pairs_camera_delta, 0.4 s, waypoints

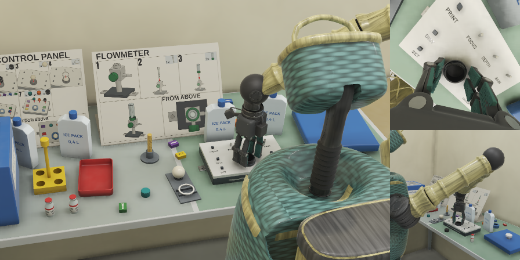R 160 74 1752, -4 82 57, 69 -39 61, 55. Camera 1109, 4 -82 -57

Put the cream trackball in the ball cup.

position x=-30 y=-26 z=-27 rotation rx=+0.1 ry=+0.0 rz=+0.0
